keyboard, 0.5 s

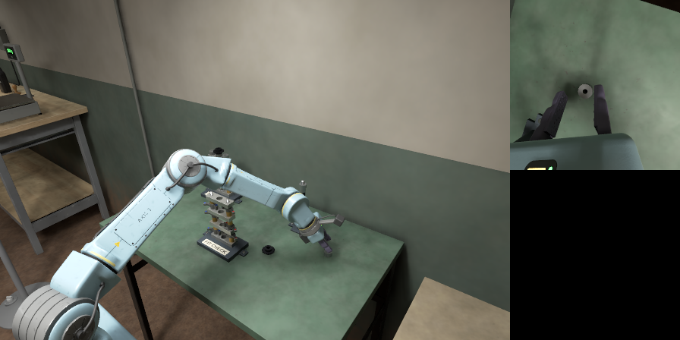R 189 718 821, 57 82 -5, -11 2 -99, 43. Base. Camera 767, -2 47 88, 100 5 0

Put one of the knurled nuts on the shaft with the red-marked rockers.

> f3
